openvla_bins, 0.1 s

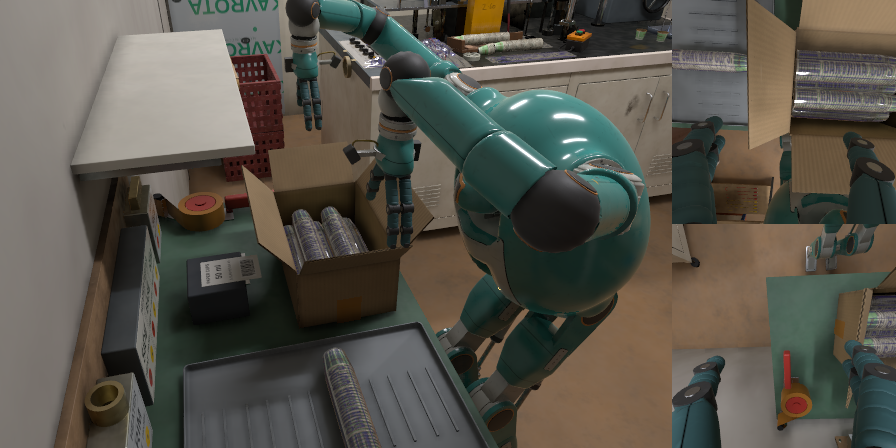R -70 -269 1257, 1 82 57, 26 55 -80, 126, tips 0 -75 146, 12 74 147, -12 74 147. L 82 -16 887, -8 84 53, -24 -54 81, 126, tips 0 75 146, 12 -74 146, -12 -74 147. Base. Camera 727, 0 -83 -56

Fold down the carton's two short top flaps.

126 134 130 129 128 128 255 128 128 128 128 128 128 128 128 128 128 134 132 128 128 128 255 128 128 128 128 128 128 128 128 128 128 128 128
